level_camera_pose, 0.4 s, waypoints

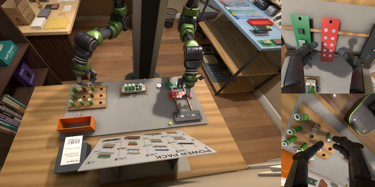R -276 586 453, 0 100 0, 62 0 79, 22, tips 0 -20 146, 12 19 147, -12 19 147. L 272 626 430, -1 100 2, 12 2 -99, 52, tips 0 35 146, 12 -34 147, -12 -34 147. Base. Camera 688, 3 84 55, 100 -3 0
R431647363500600500562500579022t500500500i500500500m500500500 L568656357499600502512502401052t500500500i500500500m500500500 B500500500

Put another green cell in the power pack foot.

R431653363499600500561500579022 Lt500501500i500499500m500499500
